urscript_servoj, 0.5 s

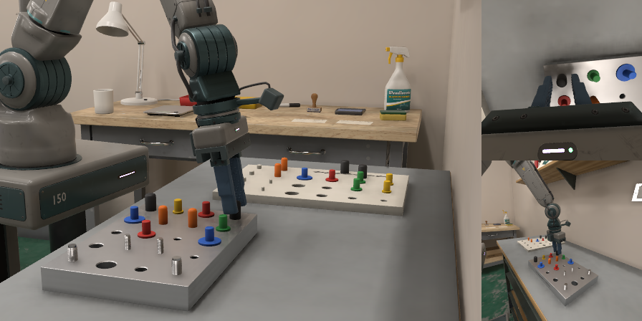R joints -4 29 -19 116 27 29 -44, 535 -89 55, 18 3 -98, 15 -99 0, 31. Torso joints 514. Camera 941 -878 315, -44 87 -22, 89 45 0
servoj([-0.0617, 0.4975, -0.3379, 2.0331, 0.4744, 0.5105, -0.7745])
rq_move(183)
set_torso([0.514])

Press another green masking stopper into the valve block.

servoj([-0.2439, 0.4804, -0.3806, 1.9718, 0.4014, 0.5750, -0.5526])
